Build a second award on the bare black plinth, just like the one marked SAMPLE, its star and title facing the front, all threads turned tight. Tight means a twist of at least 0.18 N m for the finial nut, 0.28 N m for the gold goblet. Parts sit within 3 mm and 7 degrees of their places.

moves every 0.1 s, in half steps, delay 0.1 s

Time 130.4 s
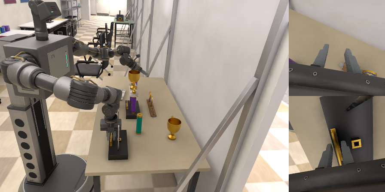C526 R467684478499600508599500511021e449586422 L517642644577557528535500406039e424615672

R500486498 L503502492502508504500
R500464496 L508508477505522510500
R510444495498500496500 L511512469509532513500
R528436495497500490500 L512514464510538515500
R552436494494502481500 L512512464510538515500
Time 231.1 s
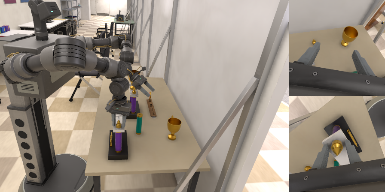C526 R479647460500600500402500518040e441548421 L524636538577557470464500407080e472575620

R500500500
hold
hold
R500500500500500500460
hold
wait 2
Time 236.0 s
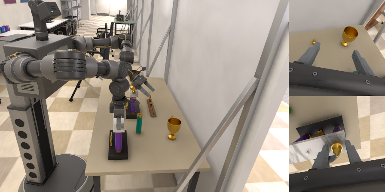C526 R480647460500600500509500400040e442556417 L524636538577557470464500407080e472575620

hold
R498486500 L498492500
R498464500 L500480500
R500442500 L500468500
R502432498500500496500e482450502 L498462500e495466494
R509442491499500488500e475450497 L498468500
R520468480495500476500e474468483 L500482500
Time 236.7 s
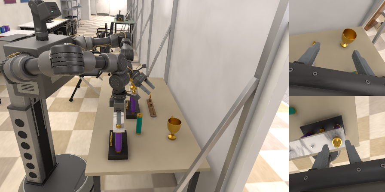C526 R480636459502600500509500400040e438547416 L524630538577557470464500407080e472569619

R527490473494500466500 L500496500
R531498470492500463500
R533498470492500461500
R531496470494500460500
R529494471494500460500
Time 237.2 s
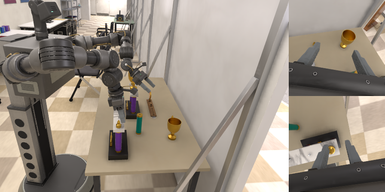C526 R487633453531595494507491401040e432547409 L524629538577557470464500407080e472568619

R529494471494500460500
R529496471492500461500e485512475
R529496473494500462500
R529494473494500462500
R529492471494500460500
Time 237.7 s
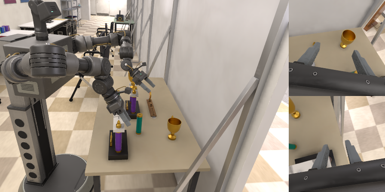C526 R495632445560579489503484401040e428552402 L524629538577557470464500407080e472568619

R527492471492500461500
R525492473492500465500
R518494480495500472500
R509496491
R502498498499500494500
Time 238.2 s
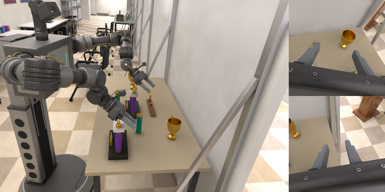C526 R500630439580558485498478402040e426560396 L524629538577557470464500407080e472568619

hold
hold
B501500500
B509500500
B523500500
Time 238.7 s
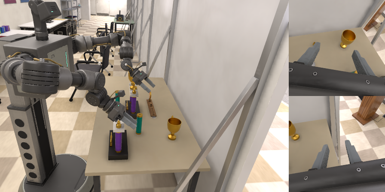C526 R501630439581557485497478402040e427560396 L524629538577557470464500407080e473568619

B538500500
B549500500
B555500500
B555500500
B548500500
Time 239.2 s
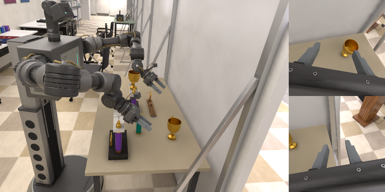C526 R524630436581557485498478402040e451560393 L547629535577557471464500407080e497568616

B537500500
B521500500
B507500496
B500500485
B499500468
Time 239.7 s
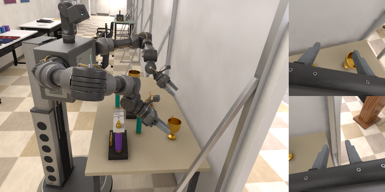C526 R536630433581557485497478402040e459560390 L560629532576557470463500407080e509568613

R498500496 L498498496 B500500452
R501506492 L505502491 B500500439
L503502492 B500500431
L498498496500502500500 B500500428
B500500431
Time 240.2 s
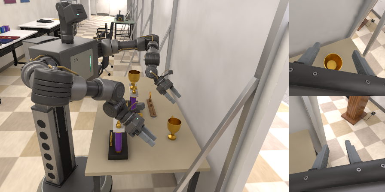C526 R514631405576557469477478405040e428560378 L558629498569557455446500416080e525568585

L498498504500500500500 B500500437
B500500448
B500500462
R502500502 L502500504 B500500478
R502498504
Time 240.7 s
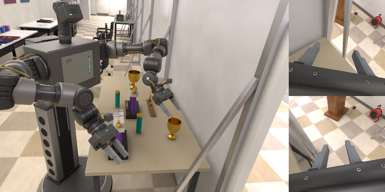C526 R489630384569557455460478411040e402560374 L549629466559557443430500428080e533568561

R505498506 L501500508
hold
hold
R498500498
hold
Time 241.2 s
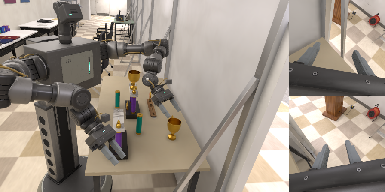C526 R488630384568557455459478411040e403560374 L549629467559557442430500429080e533568562

hold
hold
hold
hold
L505516528507504505475
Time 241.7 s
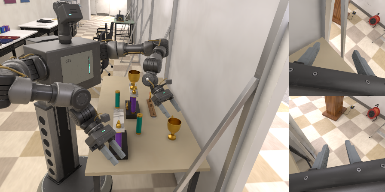C526 R488630385569557455459478411040e403560374 L549629467559557442430500429080e533568562

L512532559515506510500
L517546587522508516500
L519552597524510518500
L519556601526512519500
L521556600526512519500e494504577
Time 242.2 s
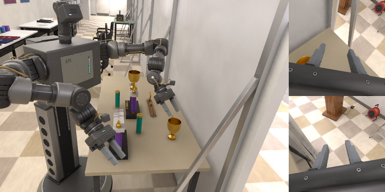C526 R489630385569557455459478411040e403560374 L552639484548571449425503433055e534571580

L521554598526510519500
L519554601526510519500
L519554603528510519500
L519554605528512519500
L521552602526512519500
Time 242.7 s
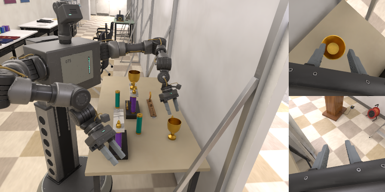C526 R488630385569557455459478411040e403560374 L557652509531588464419505442055e532573594

L519552603526510519500
L519552603526510519500
L519552605528510519500e499504506
L519552605528510519500e500504502
L521550600526510517500e503506490
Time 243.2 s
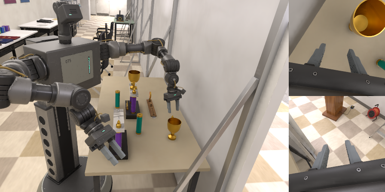C526 R488630385569557455459478411040e403560374 L563666536512598483413503451055e531575599

L518554593524510518500
L515556579522508514500
L510556551513506509500
L504552522506502503500
L501532506
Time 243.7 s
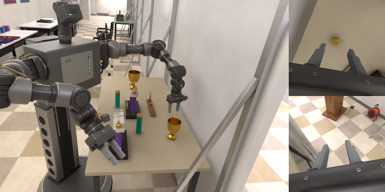C526 R488630385568557455459478411040e403560374 L566679554500600499409500458055e532581595

L498514502
L500500500
hold
hold
L500524500
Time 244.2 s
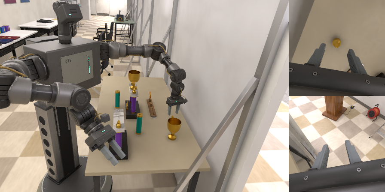C526 R488630385569557455459478411040e403560375 L566682555500600500410500457055e532582595

L500550500
L498564500
L500558500
L500536500
hold
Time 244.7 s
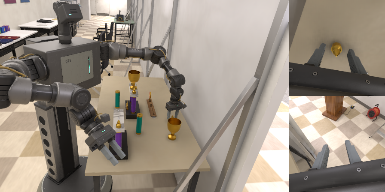C526 R489630385568557455459478411040e403560374 L566694555500600500410500457055e532590591

hold
hold
hold
hold
L500500502
hold
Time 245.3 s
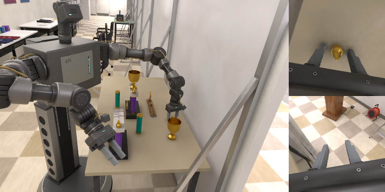C526 R488630385569557455459478411040e403560374 L566695555500600500410500457055e532590592

hold
hold
L500500500500500500494
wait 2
L500498500
L500498500500500500494
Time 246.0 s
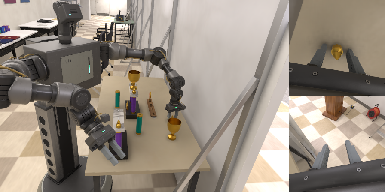C526 R488630385569557455459478411040e403560374 L566695555500600500410500457049e532590592

hold
L500500500500500500494
hold
L500500500500500500494
hold
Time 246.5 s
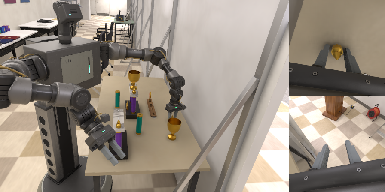C526 R488630385569557455459478411040e403560374 L567695555500600500410500457031e532589592

L500500500500500500494
hold
L500500500500500500494
hold
L500488500500500500494
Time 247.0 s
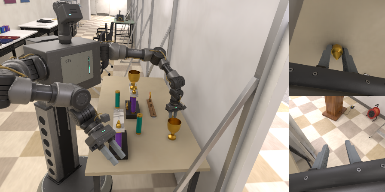C526 R488630385569557455459478411040e403560374 L567695555500600500410500457026e532590592

L498468500
L487448493500496500500
L466438480500486500500
L444432462500476500500
L429432453500470500500
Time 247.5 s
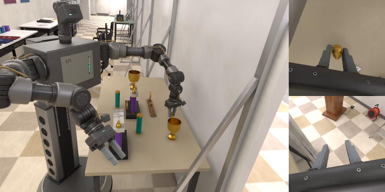C526 R488630385569557455459478411040e403560374 L561683551501600500414501450026e532583596

L420434446500468502500e500464498
L416438445500466502500e502464486
L415440441500464502500
L415442439500464502500
L413446439500466502500e505456453
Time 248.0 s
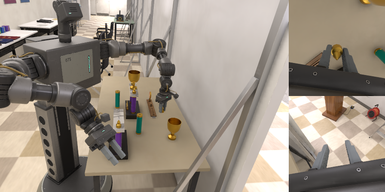C526 R488630385568557454459478411040e403560374 L540667537501600500432500426026e532575593

L413448437500466502500e504450445
L411448437500464502500e501442434
L410450435500464502500e498444424
L410454433500466502500e495448416
L412458433500466502500e490458411
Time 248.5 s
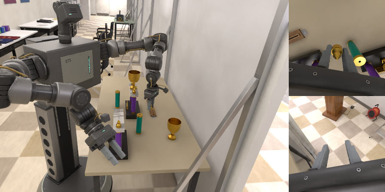C526 R488630385569557455459478411040e403560374 L518655522501600500457500410026e532561576

L412458431500464502500
L412456431500464500500
L410456433500466500500
L411456437500466502500
L407458440500464502500
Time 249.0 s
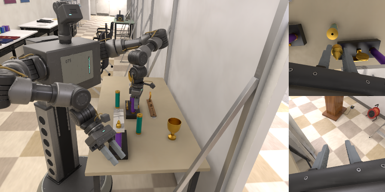C526 R488630385569557455459478411040e403560375 L496644505501600500486500401026e527552552

L408458446500464502500e456456414
L411468459500470500500
L423486480500476500500
L447510498500484502500
L476526503
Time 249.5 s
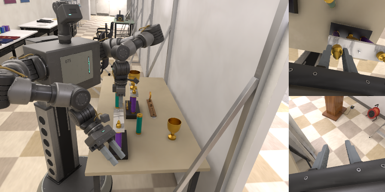C526 R488630384569557455459478411040e403560374 L476638497501600500510500401026e518546534

L494530503
L502518502
L500506500
hold
hold
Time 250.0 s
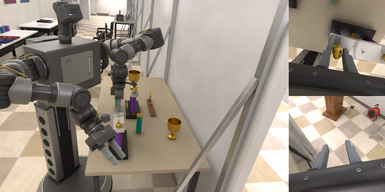C526 R488630385569557455459478411040e403560374 L475643497500600500511500401026e519549533

hold
hold
L500504500
L500506500
L500508500
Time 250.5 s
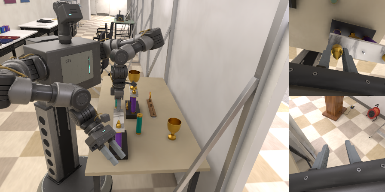C526 R488630385569557455459478411040e403560374 L475643497500600500511500401026e519550532

L500506500
L500506502
L500506502
L498510500
L500514500
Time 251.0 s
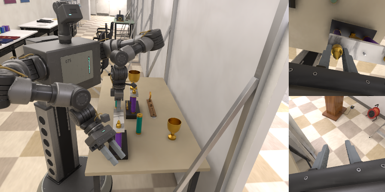C526 R488630385569557455459478411040e403560374 L475645497500600500511500401026e519551532

L500510500
hold
hold
L500502502500542500490
L500502502500584500500
L500502502500608498500e500498498
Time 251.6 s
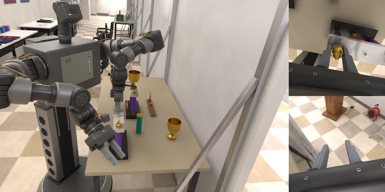C526 R488630385569557455459478411040e403560374 L475646497500600500493500400026e519553531

L500502502500610500500
L500502502500610500500
L500502502500610500500e498500498
L500502502500610500500
L500502500502610498500
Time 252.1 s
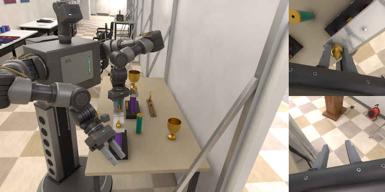C526 R488630385569557455459478411040e403560374 L475646497500600500411500455026e519552531

L500502500502612498500
L500502500500610500500e498500498
L500502500500610500500
L500502500500610500500
L500502500502612500500
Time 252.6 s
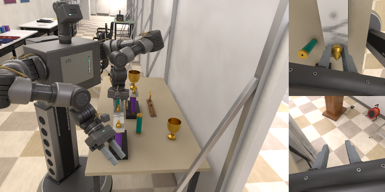C526 R488630385569557455459478411040e403560374 L475646497501600500407501538026e519553531

L500502500502610500500e500500498
L500502500500610500500
L500502500500610500500
L500502500500612500500e500502500
L500502500500612500500
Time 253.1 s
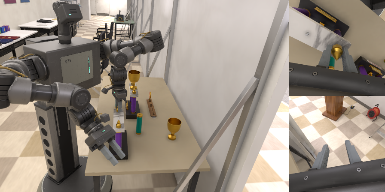C526 R488630385569557455459478411040e403560374 L475646497501600500477501597026e519553531

L500502500502610500500
L500502500502610498500
L500502500500610498500e498498498
L500502502500604500500
L500502502500568500500
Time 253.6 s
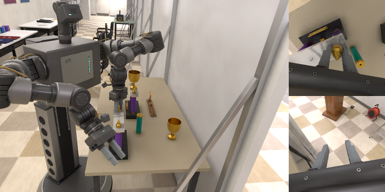C526 R488630385569557455459478411040e403560374 L475646497501600499566500575026e519553531

hold
hold
L500502502500502500500
hold
hold
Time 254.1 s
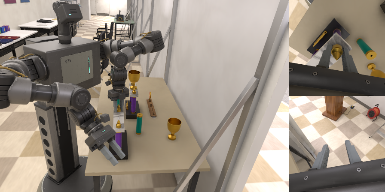C526 R488630385569557455459478411040e403560374 L475646497501600499580500560026e519553531

L500502502502496500514
L500502502500486500500
L500502502500452500500
L500502502500414500500
L500502502500394502500e496494498
